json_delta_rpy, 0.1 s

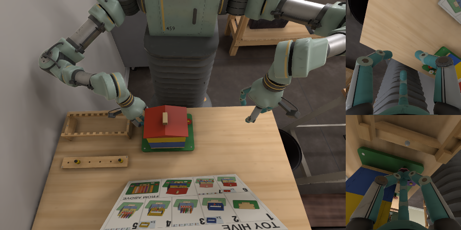R 433 -136 50, 5 28 -96, -98 18 0, 0, tips 0 -7 147, 7 4 147, -5 4 149. L 437 261 189, 0 1 -100, 92 -40 0, 57, tips 0 37 147, 31 -18 146, -32 -18 147. Base. Camera 734 23 705, -46 -6 -89, -7 100 -3

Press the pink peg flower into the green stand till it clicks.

{"right": {"grip": 0.10, "thumb": {"thumb_x": 0.0, "thumb_y": -8.2, "thumb_z": 0.5}, "index": {"index_x": 9.0, "index_y": 5.3, "index_z": 0.8}, "middle": {"middle_x": -9.8, "middle_y": 5.5, "middle_z": 0.9}}}
